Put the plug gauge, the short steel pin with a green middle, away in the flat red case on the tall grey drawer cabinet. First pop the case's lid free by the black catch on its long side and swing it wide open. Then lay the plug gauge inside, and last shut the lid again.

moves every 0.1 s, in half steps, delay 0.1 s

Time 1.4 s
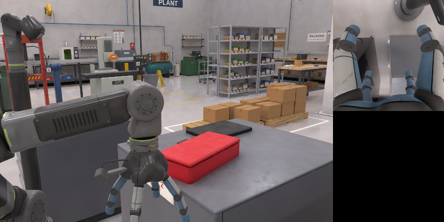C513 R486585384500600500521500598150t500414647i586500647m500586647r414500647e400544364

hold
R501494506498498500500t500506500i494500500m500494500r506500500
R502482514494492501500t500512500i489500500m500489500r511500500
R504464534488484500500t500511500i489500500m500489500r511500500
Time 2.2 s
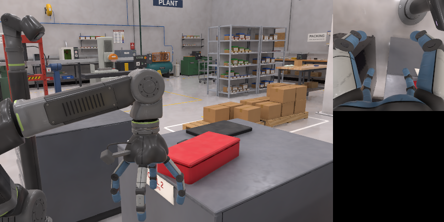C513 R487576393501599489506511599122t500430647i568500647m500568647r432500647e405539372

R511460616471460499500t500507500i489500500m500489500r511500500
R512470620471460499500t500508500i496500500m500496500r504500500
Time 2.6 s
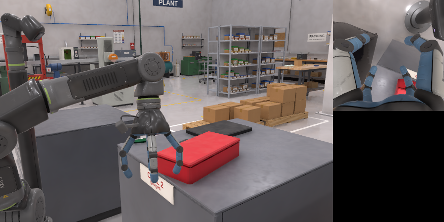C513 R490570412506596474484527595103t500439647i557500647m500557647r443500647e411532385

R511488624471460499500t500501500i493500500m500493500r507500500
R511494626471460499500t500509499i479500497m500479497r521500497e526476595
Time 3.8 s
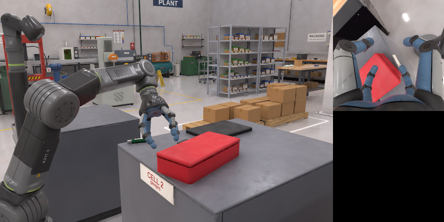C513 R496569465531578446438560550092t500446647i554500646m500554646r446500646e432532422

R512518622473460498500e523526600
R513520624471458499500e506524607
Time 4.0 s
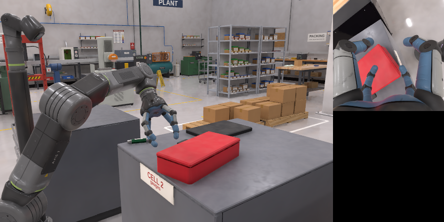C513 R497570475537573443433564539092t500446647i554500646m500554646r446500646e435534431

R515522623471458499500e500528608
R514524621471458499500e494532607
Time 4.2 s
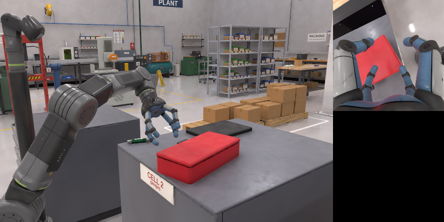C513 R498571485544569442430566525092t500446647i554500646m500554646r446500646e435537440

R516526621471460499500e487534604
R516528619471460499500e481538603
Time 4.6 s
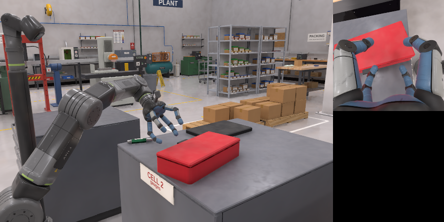C513 R502576505557559443427568497092t500446647i554500646m500554646r446500646e433543457

R525540611473458498500
R529546601473460498500
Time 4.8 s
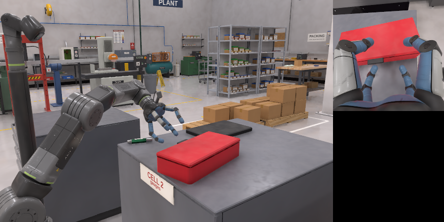C513 R504578515564555446428567483092t500446647i554500646m500554646r446500646e433548464

R532550584475462498500
R529546562479470497500
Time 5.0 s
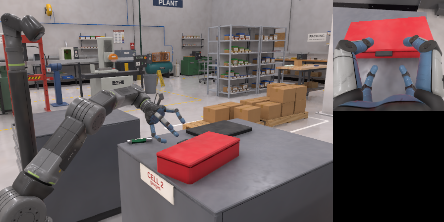C513 R506582523570550449431566470092t500446647i554500646m500554646r446500646e434553469

R523538539486478498500
R514524520492486499500
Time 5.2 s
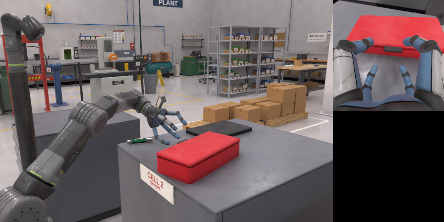C513 R509586528575547453434564460092t500446647i554500646m500554646r446500646e434556471

hold
R503504504
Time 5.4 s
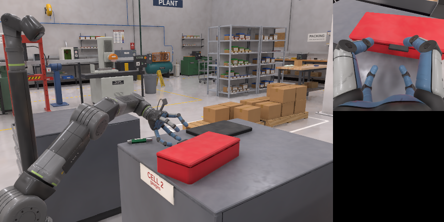C513 R510588530576546454436563456092t500446647i554500646m500554646r446500646e434556471

hold
hold
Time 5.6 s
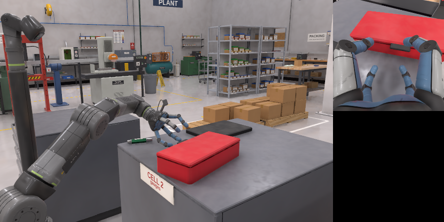C513 R510588530577546455436563456092t500446647i554500646m500554646r446500646e434556471

hold
R509500494
R518500489
R531502479
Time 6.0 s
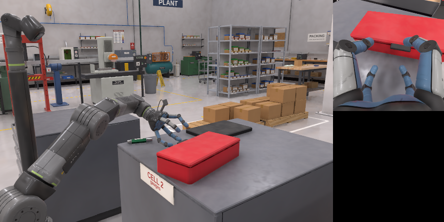C513 R511588530577546455436563456092t500446647i554500646m500554646r446500646e435556471

R540502473
R546502470
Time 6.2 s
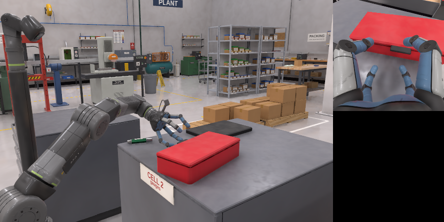C513 R513588528577546455436563456092t500446647i554500646m500554646r446500646e436555470

R544498472
R533490478
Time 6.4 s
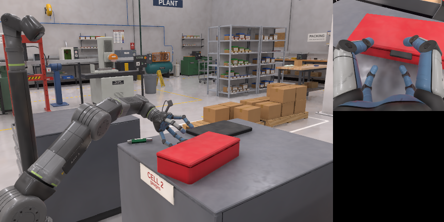C513 R517588526577546455436563456092t500446647i554500646m500554646r446500646e437555468

R520480486500502500500
R509472494
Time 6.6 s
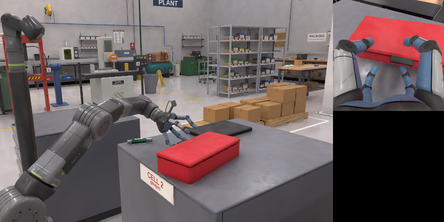C513 R520587524577546455436563456092t500446647i554500646m500554646r446500646e438555467

R506466497
R504458497
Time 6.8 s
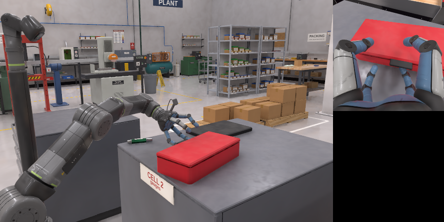C513 R521585524576546454436563456092t500446647i554500646m500554646r446500646e438555468

R503446495
R509430490500498498500m501499500
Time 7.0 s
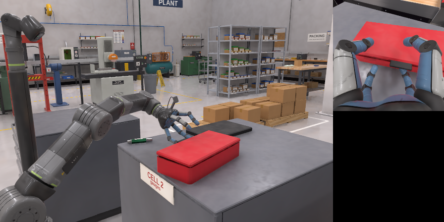C513 R521582523576546454436563456093t500446647i554500646m499555646r446500646e437555468

R514418486499496496500m501498500
R521406478499492494500
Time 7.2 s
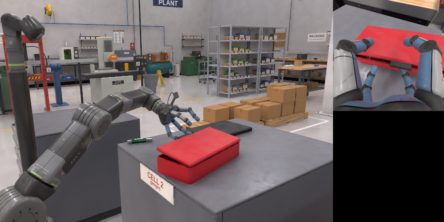C513 R522576523577546455436563456093t500446647i554500646m499555646r446500646e437554467

R528400471500490490500
R532396462502484486500m501498500
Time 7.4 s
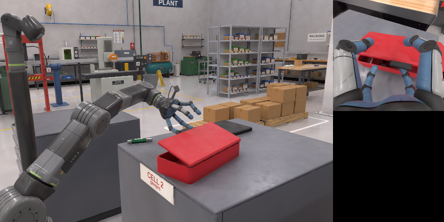C513 R523568521578544456438564454092t500446647i554500646m499555646r446500646e436551465

R539400453501480480500
R543408444500474476500m501498500
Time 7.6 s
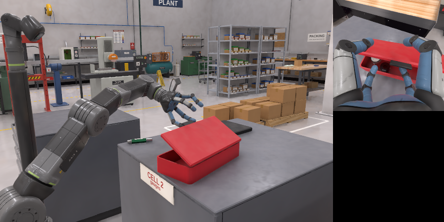C513 R526559518582541460443567452092t500446647i554500646m500554646r446500646e435547460

R550418437500472474500
R557430430502470473500
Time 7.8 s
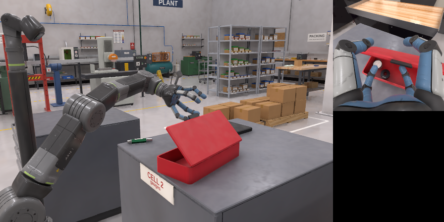C513 R530551513587535466452571448092t500446647i554500646m500554646r446500646e433540452

R562442425502470473500
R569458417502472475500
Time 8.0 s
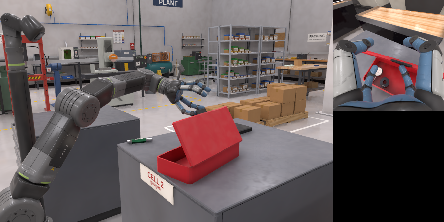C513 R535545508592528474462574445091t500446647i554500646m500553646r446500646e430535444

R571474417500474478500m501500501
R570488421501480484500
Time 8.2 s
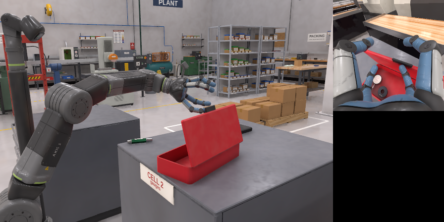C513 R541541501596521481472577443091t500446647i554500646m500553646r446500646e427532438

R563498431500486490500m500501500
R548504449501492494500
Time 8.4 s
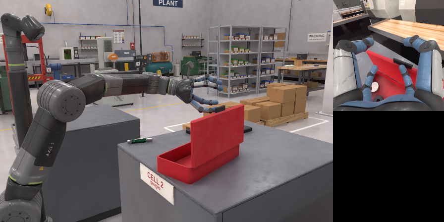C513 R547540495598516487479578441091t500446647i554500646m501553647r446500646e425530434

R533506466
R517502483
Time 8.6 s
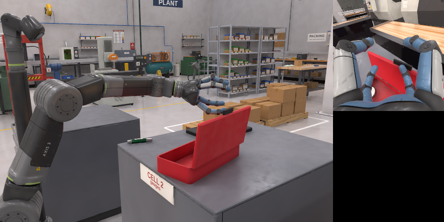C513 R551541491598515489481579441091t500446647i554500646m500554647r446500646e425530433

hold
hold
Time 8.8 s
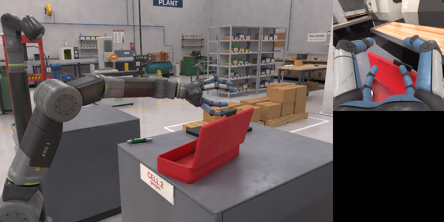C513 R553541489598514489482579441092t500446647i554500646m500554647r446500646e425530432

hold
hold
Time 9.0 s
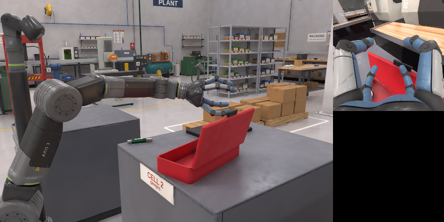C513 R553541489598514489482579441092t500446647i554500646m500554647r446500646e425530432

R489506508499498504500t500506500i494500500m500494500r506500500
R475512518499496508500t500511500i489500500m500489500r511500500
R450520539496494515500t500503500i494500500m500495500r506500500
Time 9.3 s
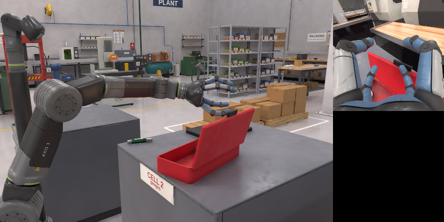C513 R552541490598516490481578441086t500449647i552500646m500551647r449500646e425530432

R430528554496492523500t500512498i482500497m500482497r518500497
R414534567494490527500t500504500i497500500m500497500r503500500
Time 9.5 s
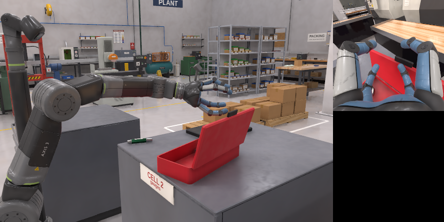C513 R548543493598519491479577440077t500453647i546500646m500546647r454500646e423529432

R404538571495490531500t500506499i492500499m500492499r508500499
R401540573495488533500t500499501i503500501m500503501r497500501
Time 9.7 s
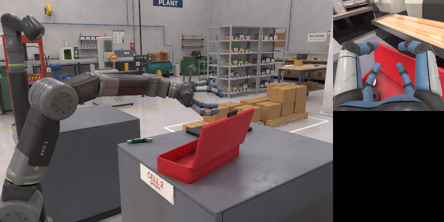C513 R541546499596527494475574438064t500459646i540500646m500539646r460500646e421528433

R401542575495488533500
R401542577495488533500i503500501
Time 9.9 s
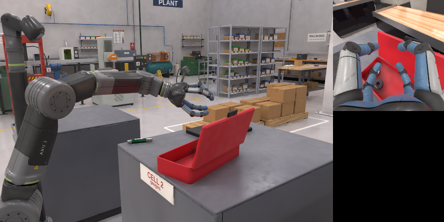C513 R532550505593536497470571436064t500459646i540500646m500539646r461500646e419528433

R401542575495488533500t500499500
R401542575493488534500
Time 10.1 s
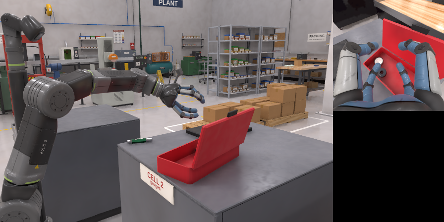C513 R524554511590544499466567434067t500458647i541500646m500541646r459500646e419528435

R401540575493488534500
R401542577493488534500
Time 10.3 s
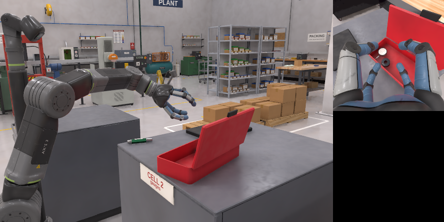C513 R516557518585553501462563432068t500458647i542500647m500541646r459500646e420529436

R401542575495488533500
R403544575495488533500
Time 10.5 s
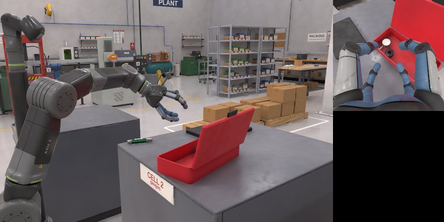C513 R507561524580560503459558429068t500458647i542500647m500541646r459500646e421530439

R403542575495488533500
R403544577495488533500
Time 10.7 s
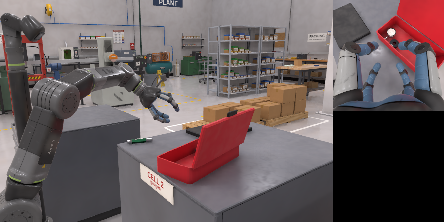C513 R499565530573568505456553427068t500458647i542500647m500541646r459500646e423531442

R403544577495488533500
R403546577495488531500
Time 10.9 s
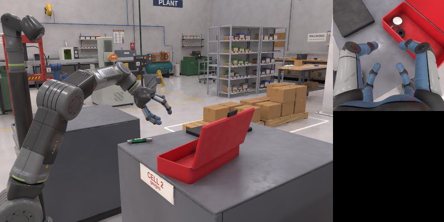C513 R490569537566574507454547425068t500458647i542500647m500541646r459500646e424534446

R405546577493488532500
R405548577493488534500
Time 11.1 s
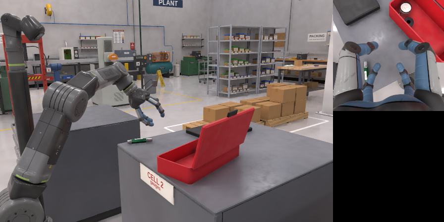C513 R482573543559580508453542423068t500458647i542500647m500541646r459500646e426537451

R407550574493490534500
R411550574495490531500
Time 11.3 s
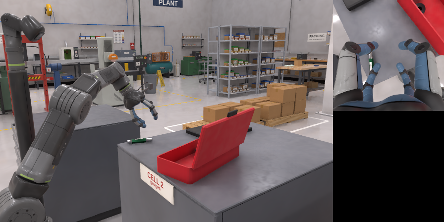C513 R474577549551586508452536420068t500458647i542500647m500541646r459500646e427540457

R418550569497490529500
R436544555498490523500
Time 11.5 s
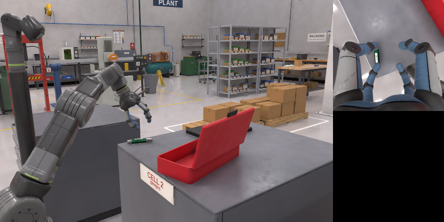C513 R466581556543590508451530418068t500458647i542500647m500541646r459500646e428545463

R454534540497492519500
R473520523
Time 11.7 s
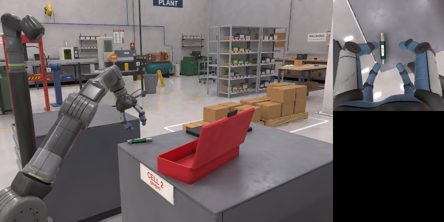C513 R461585560536593508451526417068t500458647i542500647m500541646r459500646e428548467

hold
hold
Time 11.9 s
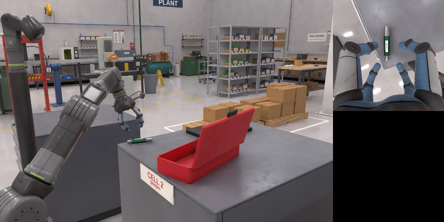C513 R459586562533594508452524416068t500458647i542500647m500541646r459500646e428549469

hold
hold
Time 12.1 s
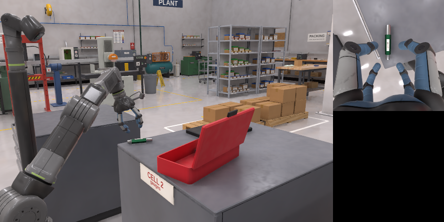C513 R458587562533594508452524416068t500458647i542500647m500541646r459500646e428549469

R502508502t500505500i495500500m500495500r504500500
R507520503
R511538506500502500500t500505500i495500500r504500500
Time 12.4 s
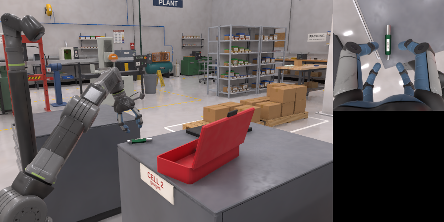C513 R459588562533594508452524416061t500461647i539500647m500538646r461500646e428549469

R515554508m500497500
R517560507t500507498i490500497m500490497r510500498
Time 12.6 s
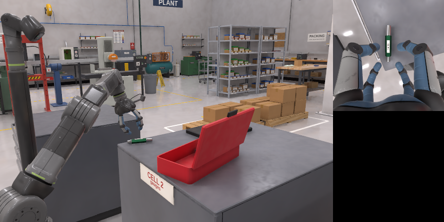C513 R460592563533594507451524416057t500463647i537500647m500537646r463500646e429550469

R517560507t500501500i498500500m500498500r501500500
R515552506i501500501m500502501
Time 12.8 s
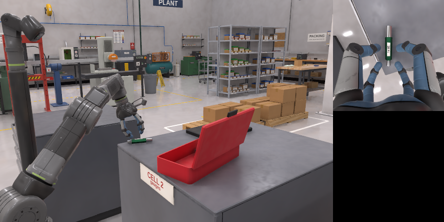C513 R461597564533594507451524416049t500467646i532500645m500531645r467500645e430551469

R513542504t500497501r497500501
R511528502
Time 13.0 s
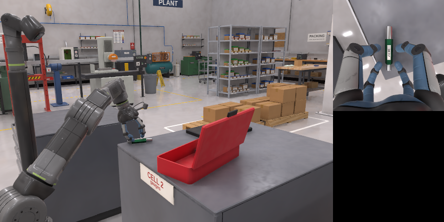C513 R463601564533594507451524416054t500465646i535500647m500535647r465500646e432551469

R507518503
Ri501500500
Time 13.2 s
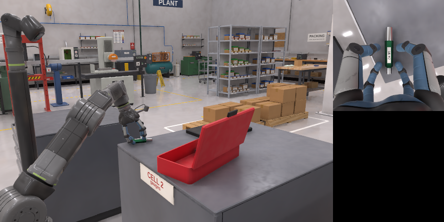C513 R463602564533594507451524416056t500464647i535500647m501536647r464500646e432552469

hold
Rm499501500
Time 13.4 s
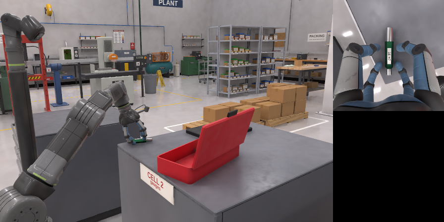C513 R463603564533594507451524416056t500464647i536500647m501535646r465500646e432552469

Rt500503500i496500500m499497500r502500501
Rt500508500i491500500m499492500r507500501
Rt500512500i487500500m499489500r511500500
